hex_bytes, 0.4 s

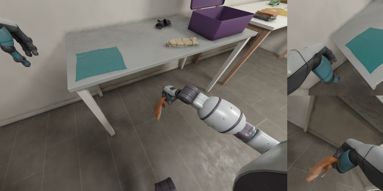R 168 632 461, -3 100 9, -33 -10 94, 0, tips 23 52 151, 30 71 154, 6 68 152. L -465 232 382, -1 100 1, 32 1 -95, 56, tips 21 -20 153, 30 -96 155, 5 -96 155. Base. Head -22 52. Camera 1168, 0 79 62, 100 0 0

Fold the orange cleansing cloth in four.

8017F880B81B80B801FFF8008008008008008008008008008087F880980080080087A800800800800800800800800800800800800800800
